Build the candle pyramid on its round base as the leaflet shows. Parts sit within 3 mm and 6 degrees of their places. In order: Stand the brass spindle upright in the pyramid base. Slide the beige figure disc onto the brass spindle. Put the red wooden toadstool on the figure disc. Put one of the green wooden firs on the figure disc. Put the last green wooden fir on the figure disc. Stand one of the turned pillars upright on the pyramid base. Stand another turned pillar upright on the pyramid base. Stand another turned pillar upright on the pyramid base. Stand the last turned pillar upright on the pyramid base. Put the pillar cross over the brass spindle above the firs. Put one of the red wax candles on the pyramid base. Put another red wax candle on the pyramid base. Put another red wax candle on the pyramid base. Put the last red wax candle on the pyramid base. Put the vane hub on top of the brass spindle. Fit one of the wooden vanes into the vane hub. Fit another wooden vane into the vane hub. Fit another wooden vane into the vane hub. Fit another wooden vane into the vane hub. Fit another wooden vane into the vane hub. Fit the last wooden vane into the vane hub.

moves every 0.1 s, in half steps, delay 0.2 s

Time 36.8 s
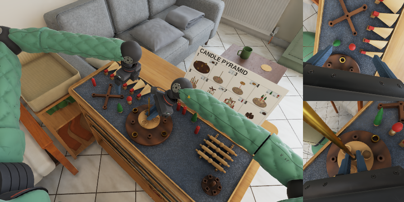C552 R498683368437577487480500598016e603627271 L474666403485598513566500575110e357610409

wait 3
L499494496
hold
hold
L500496496
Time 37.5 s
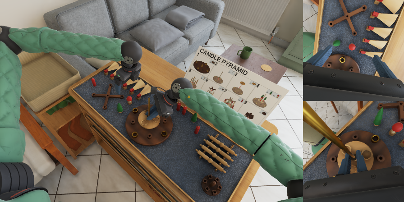C552 R498683368437577487480500598016e603627271 L474666403484598514566500575110e357610409

hold
R499498496500500500514
hold
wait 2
R501496497 L499498498500500500460
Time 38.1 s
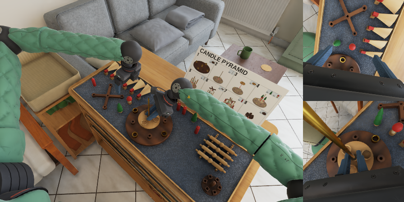C552 R498683368437577487480500598028e603627271 L474665403484598514566500575110e357610409

R508488499 L499506498500500500460
R518478502 L500520496500500500460
R534468504499504496500 L500542496500500500460
R552464506497512493507 L501560497500500500460
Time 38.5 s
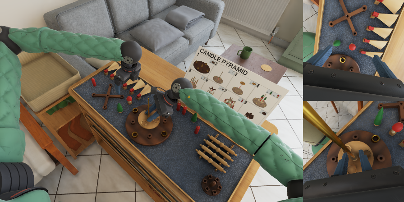C552 R499682368437577487480500598030e603627271 L474666403484598513566500575106e357611409

R574466508493526481500e505448474 L499566496500500500476e512526508
R591472508489540470500e501424470 L500558496e511520506
R602478508489550466500e498420467 L499540496
R611484509489554466500e497426465 L499526498
